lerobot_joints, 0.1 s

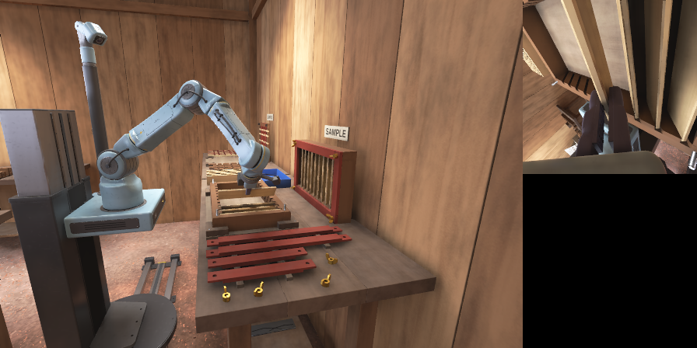R joints 14 49 -30 89 19 103 84, 541 -189 120, -1 64 -77, 0 -77 -64, 6. Torso joints 498. Base. Camera 406 -1053 391, 20 95 -23, 98 -21 0
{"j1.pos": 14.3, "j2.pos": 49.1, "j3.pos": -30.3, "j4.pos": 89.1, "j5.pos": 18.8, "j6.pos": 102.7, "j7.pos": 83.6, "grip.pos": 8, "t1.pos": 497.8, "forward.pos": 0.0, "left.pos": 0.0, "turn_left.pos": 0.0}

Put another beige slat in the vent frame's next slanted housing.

{"j1.pos": 14.1, "j2.pos": 49.6, "j3.pos": -30.3, "j4.pos": 89.4, "j5.pos": 19.4, "j6.pos": 102.0, "j7.pos": 83.5, "grip.pos": 0, "t1.pos": 497.9, "forward.pos": 0.0, "left.pos": 0.1, "turn_left.pos": 0.0}
